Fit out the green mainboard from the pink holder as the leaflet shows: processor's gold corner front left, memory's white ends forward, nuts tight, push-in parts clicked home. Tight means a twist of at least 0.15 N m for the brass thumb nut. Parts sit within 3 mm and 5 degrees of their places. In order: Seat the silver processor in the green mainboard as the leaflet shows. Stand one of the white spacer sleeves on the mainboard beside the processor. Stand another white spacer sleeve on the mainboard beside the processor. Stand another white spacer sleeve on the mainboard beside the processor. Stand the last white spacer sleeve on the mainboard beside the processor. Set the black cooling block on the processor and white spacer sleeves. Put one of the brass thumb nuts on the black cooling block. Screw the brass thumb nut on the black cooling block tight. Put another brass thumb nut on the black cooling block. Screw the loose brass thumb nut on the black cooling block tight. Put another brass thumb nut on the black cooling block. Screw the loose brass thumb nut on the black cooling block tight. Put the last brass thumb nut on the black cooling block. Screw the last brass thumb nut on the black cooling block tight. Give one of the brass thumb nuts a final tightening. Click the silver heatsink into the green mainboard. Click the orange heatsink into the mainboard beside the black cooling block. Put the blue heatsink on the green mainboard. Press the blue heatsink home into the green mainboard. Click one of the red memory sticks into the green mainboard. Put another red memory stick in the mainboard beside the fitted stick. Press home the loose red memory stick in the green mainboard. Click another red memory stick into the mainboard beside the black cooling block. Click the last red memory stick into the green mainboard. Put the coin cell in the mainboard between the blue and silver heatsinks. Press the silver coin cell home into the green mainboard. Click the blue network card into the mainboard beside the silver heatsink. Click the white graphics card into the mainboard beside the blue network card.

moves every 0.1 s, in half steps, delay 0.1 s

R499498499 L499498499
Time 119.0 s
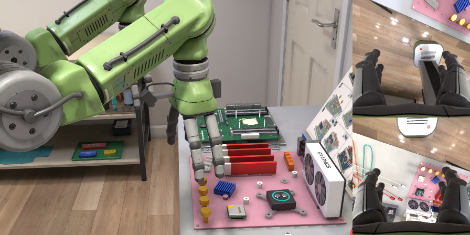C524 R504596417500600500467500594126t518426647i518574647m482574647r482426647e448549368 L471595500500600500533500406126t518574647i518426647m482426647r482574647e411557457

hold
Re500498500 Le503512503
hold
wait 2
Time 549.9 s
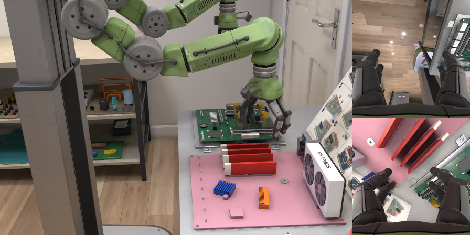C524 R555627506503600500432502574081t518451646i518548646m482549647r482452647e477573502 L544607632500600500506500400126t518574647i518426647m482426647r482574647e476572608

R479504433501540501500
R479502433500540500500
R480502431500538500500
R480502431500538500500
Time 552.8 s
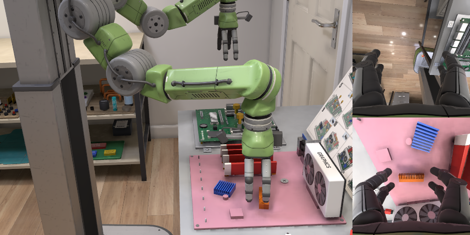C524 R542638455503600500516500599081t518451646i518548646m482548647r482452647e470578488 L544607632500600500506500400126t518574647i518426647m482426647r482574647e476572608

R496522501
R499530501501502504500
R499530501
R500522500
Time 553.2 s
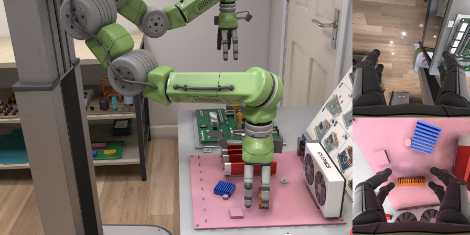C524 R542644455500600500518500598081t518451646i518548646m482548647r482452647e472578488 L544607632500600500506500400126t518574647i518426647m482426647r482574647e476572608

R496516501
hold
hold
R497502500
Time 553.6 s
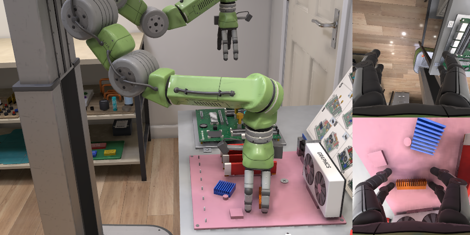C524 R542646455500600500518500598081t518451646i518548646m482548647r482452647e472578488 L544607632500600500506500400126t518574647i518426647m482426647r482574647e476572608

hold
Rt500502500i500497500m500497500r500503500
Rt500508500i500491500m500492500r500508500
Rt500511500i500488500m500488500r500512500
Rt500510500i500488500m500488500r500512500
Rt500504500i500495500m500495500r500505500
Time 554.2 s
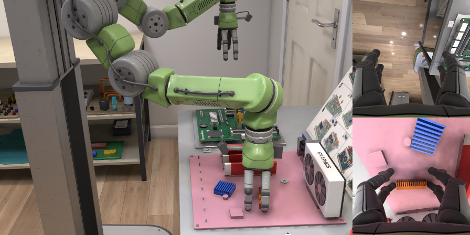C524 R542646455500600500518500598067t518459646i518541646m482543647r482457646e472578488 L544607632500600500506500400126t518574647i518426647m482426647r482574647e476572608

Rt500504500i500496500m500501500r500499500
Rt500503500i500494500m500493500r500507500
Rt500514497i500479495m500477496r500523496
Rt500524493i500464488m500461489r500540489
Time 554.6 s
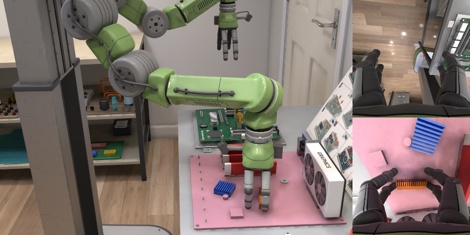C524 R542646455500600500518500598054t518465646i518535646m482542647r482458646e472578488 L544607632500600500506500400126t518574647i518426647m482426647r482574647e476572608

Rt500524492i500466486m500456486r500544486
Rt500488503i500517504m500492500r500508500
Rm500491500r500509500
Rt500482505m500490500r500510500
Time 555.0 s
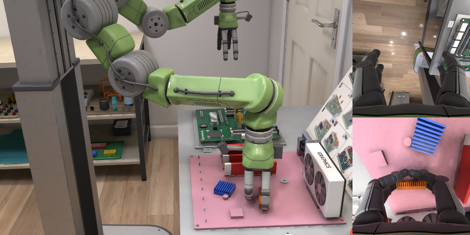C524 R542646455500600500518500598005t518485642i518506638m482540646r482460646e472578488 L544607632500600500506500400126t518574647i518426647m482426647r482574647e476572608

Ri500512502m500488500r500512500
Ri500504501m500486499r500514500
R497502500m500485499r500515499
R497494500m500484499r500516499
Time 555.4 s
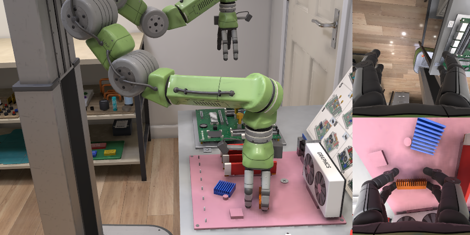C524 R542645455500600500518500598051t518467647i518533646m482541647r482459647e472578488 L544607632500600500506500400126t518574647i518426647m482426647r482574647e476572608

R497486500m500482498r500518498
R497480500m500481498r500519498
R497480500m500480497r500520497
Rm500479497r500521497
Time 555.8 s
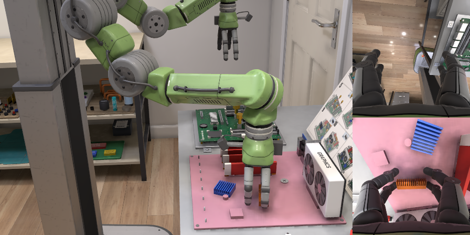C524 R541643455500600500518500598051t518467647i518533647m482540648r482460648e471578488 L544607632500600500506500400126t518574647i518426647m482426647r482574647e476572608

R500494500m500477496r500523496
Rm500476496r500524496
Rm500475495r500525495
Rm500474494r500526494
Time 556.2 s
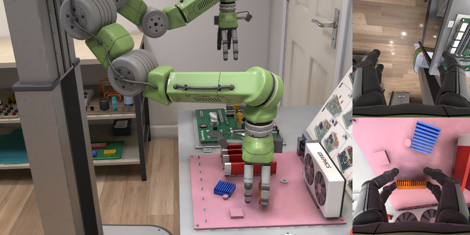C524 R541642455500600500518500598051t518467647i518533647m482540647r482460647e471578488 L544607632500600500506500400126t518574647i518426647m482426647r482574647e476572608

Rm500473494r500527494
Rm500472494r500528494
Rm500471493r500529493
Rm500470492r500530492
Rm500469492r500531492
Rm500468491r500532491
Rm500467491r500533491
R499498499499498501500m500466490r500534491
R500494494500486508500m500465490r500535490
R505488490501474513500m500464489r500536489
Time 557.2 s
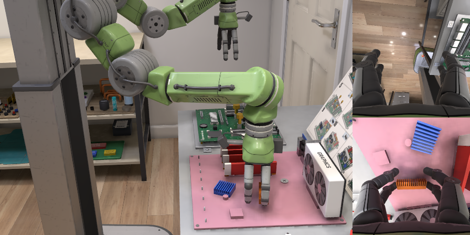C524 R541642455500600500517500599051t518467647i518533647m482540647r482460647e472578488 L544607632500600500506500400126t518574647i518426647m482426647r482574647e476572608

R509486486501466516500m500463489r500537489
R508488485499464517500m500462488r500538488
R508488488496464517500m500461488r500539488
R506488489496466517500m500460487r500540487
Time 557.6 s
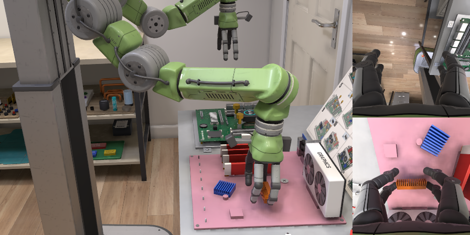C524 R543640452489599499495500600051t518467647i518533647m482540647r482460647e479574485 L544607632500600500506500400126t518574647i518426647m482426647r482574647e476572608

R507488490494466517500m500459487r500541487
R509488489494464517500m500458487r500542487
R509490489492464515500r500543486
R509490492492466515500m500457486
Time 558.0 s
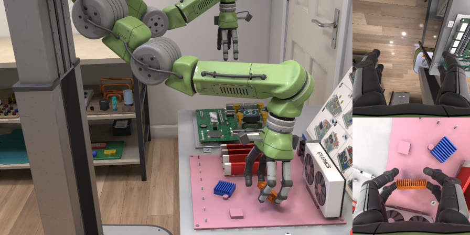C524 R545638449477597490467502594051t518467647i518533647m482540647r482460647e488569484 L544607632500600500506500400126t518574647i518426647m482426647r482574647e476572608

R507490493491466514500
R507490493491464514500
R509490492488464514500
R510492493488464514500
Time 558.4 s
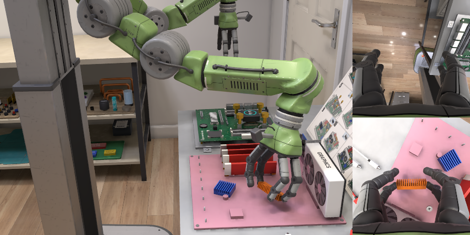C524 R546636447471593478444502583051t518467647i518533647m482540647r482460647e492566485 L544607632500600500506500400126t518574647i518426647m482426647r482574647e476572608

R510492496487466512500
R509492498487466512500
R507492496485464511500
R507492496487464509500
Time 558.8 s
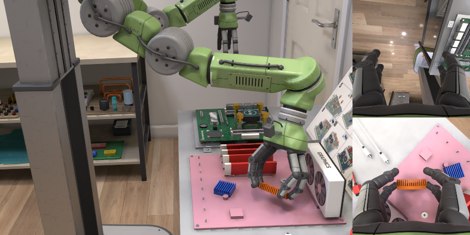C524 R549635446470588464427503569051t518467647i518533647m482540647r482460647e494565488 L544607632500600500506500400126t518574647i518426647m482426647r482574647e476572608

R507492496486464508500
R507494499486464508500
R507494499483466508500
R507494499484466506500
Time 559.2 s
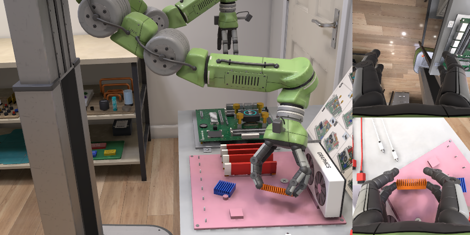C524 R551633445477581447410503544051t518467647i518533647m482540647r482460647e490568493 L544607632500600500506500400126t518574647i518426647m482426647r482574647e476572608

R507494499483464505500
R504494499481464503500
R503494500481464503500
R506494500483466502500
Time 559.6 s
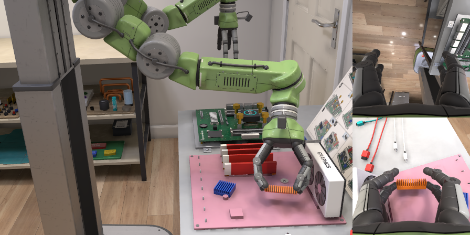C524 R553632444487574434403504523051t518467647i518533647m482540647r482460647e485571495 L544607632500600500506500400126t518574647i518426647m482426647r482574647e476572608

R506496500482466501500
R504496499482464501500
R501496499483464499500
R503496500482464498500
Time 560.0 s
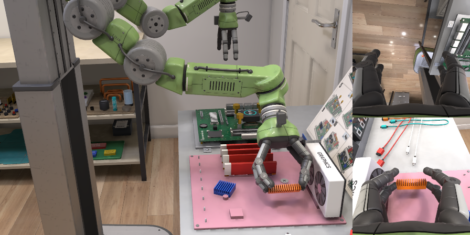C524 R555631444504565424400503498051t518467647i518533647m482540647r482460647e477575498 L544607632500600500506500400126t518574647i518426647m482426647r482574647e476572608

R503496500482464495500
R501498499482464495500
R501498499483464494500
R501498499483464494500
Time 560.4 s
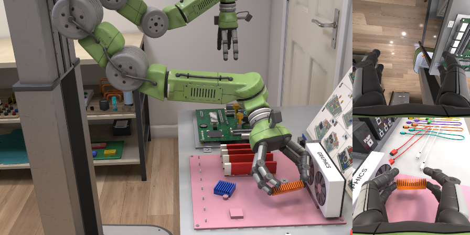C524 R556630444525555420404503472051t518467647i518533647m482540647r482460647e465579499 L544607632500600500506500400126t518574647i518426647m482426647r482574647e476572608

R500500497483464494500
R500502494483464491500
R500502494485464489500
R499502496485464489500
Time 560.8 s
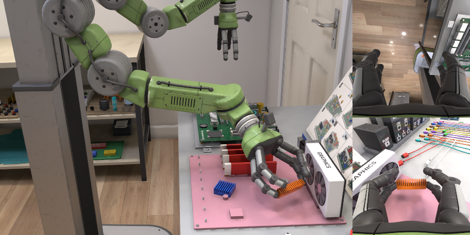C524 R558630443550543425416503446051t518467647i518533647m482540647r482460647e452582500 L544607632500600500506500400126t518574647i518426647m482426647r482574647e476572608

R499506496485464489500
R499508496486466488500
R500516494491474490500
R500524494493482493500
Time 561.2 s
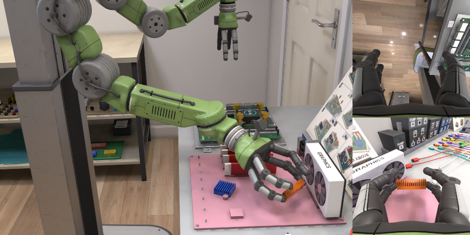C524 R559631443570532436432502427051t518467647i518533647m482540647r482460647e445584501 L544607632500600500506500400126t518574647i518426647m482426647r482574647e476572608

R500528497
R499526499
hold
R499504499
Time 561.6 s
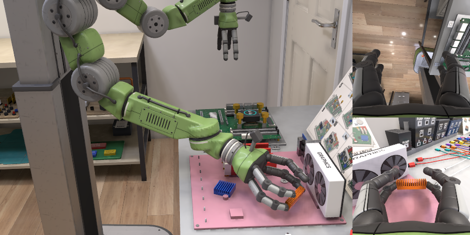C524 R559636442574529439436502423051t518467647i518533647m482540647r482460647e446585500 L544607632500600500506500400126t518574647i518426647m482426647r482574647e476572608

hold
hold
R497498500
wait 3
R499506499501500501500
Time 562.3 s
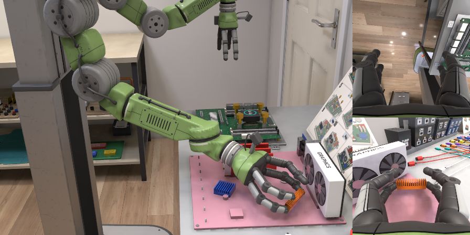C524 R559637442574529439436502423051t518467647i518533647m482540647r482460647e446586500 L544607632500600500506500400126t518574647i518426647m482426647r482574647e476572608

R499514499501500504500
R500518500
R499516501
R499514501
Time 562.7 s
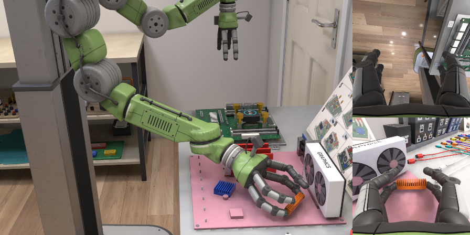C524 R559640442573530439436501423051t518467647i518533647m482540647r482460647e447586500 L544607632500600500506500400126t518574647i518426647m482426647r482574647e476572608

R497512500
R499506499
hold
hold
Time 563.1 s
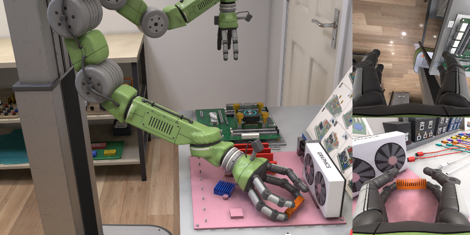C524 R559642442573530439436501423051t518467647i518533647m482540647r482460647e448586500 L544607632500600500506500400126t518574647i518426647m482426647r482574647e476572608

hold
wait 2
Rt500492500i500507500m500463489r500537489
Rt500487500i500513500m500468492r500532492
Rt500488500i500512500m500470493r500530493
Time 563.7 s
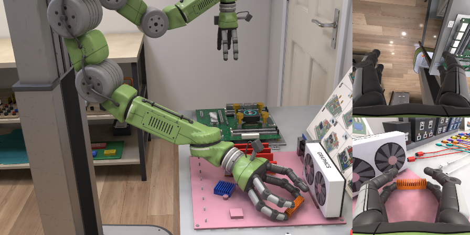C524 R559642442573530439436501423059t518462647i518537647m482540647r482460647e448586500 L544607632500600500506500400126t518574647i518426647m482426647r482574647e476572608

Rm500471493r500529493
Rm500473493r500527493
Rm500474494r500526494
Ri500501500m500475494r500525494
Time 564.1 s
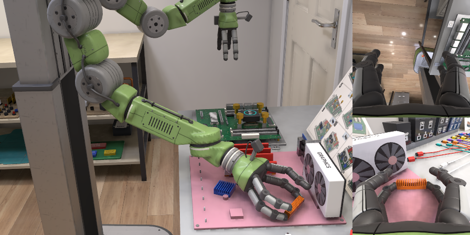C524 R559642442573530439436501423077t518453647i518546647m482540647r482460647e448586500 L544607632500600500506500400126t518574647i518426647m482426647r482574647e476572608

Rm500477495r500524495
Rm500478495r500523495
Rm500479496r500521496
Rm500480496r500520496
Rm500482497r500519496
Rm500483497r500518497
Rm500484497r500517497
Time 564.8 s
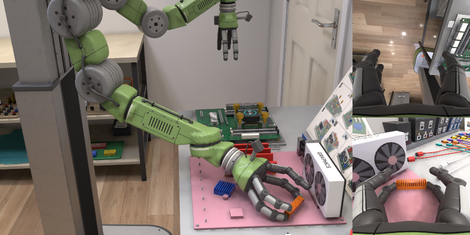C524 R559642442573530439436501423078t518453647i518547647m482540646r482460646e448586500 L544607632500600500506500400126t518574647i518426647m482426647r482574647e476572608

Rm500485498r500515498
Rm500487498r500514498
Rm500488499r500513499
Rm500489499r500512499
Rm500490499r500510499
Rm500491499r500509499
Rm500492500r500508499
Rm500494500r500507500
Rm500495500r500506500
Rm500496500r500505500
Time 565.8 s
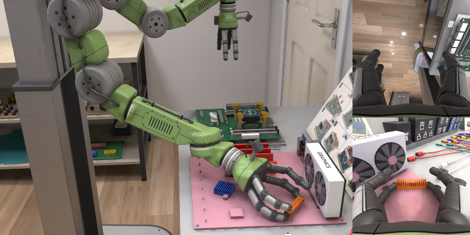C524 R559642442573530439436501423078t518453647i518547647m482541646r482459646e448586500 L544607632500600500506500400126t518574647i518426647m482426647r482574647e476572608

Rm500497500r500504500
Rm500498500r500503500
Rm500499500r500502500
Rm500500501r500501500
Rm500501500r500499500
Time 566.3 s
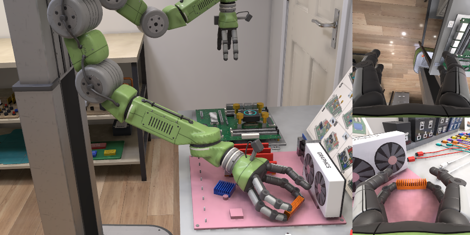C524 R559642442573530439436501423078t518453647i518547647m482542647r482458647e448586500 L544607632500600500506500400126t518574647i518426647m482426647r482574647e476572608

Rm500501500
Rm500502500r500498500
Rm500503500r500496500
Rm500503500r500496500
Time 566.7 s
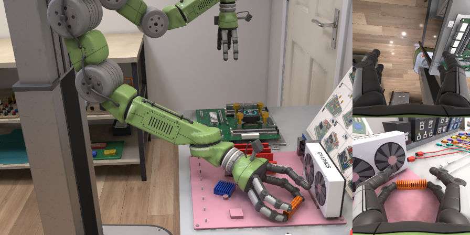C524 R559642442573531439436501423078t518453647i518547647m482544647r482457647e448586500 L544607632500600500506500400126t518574647i518426647m482426647r482574647e476572608

hold
Rm500502500
Rr500499500
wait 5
R499480501
R497464500
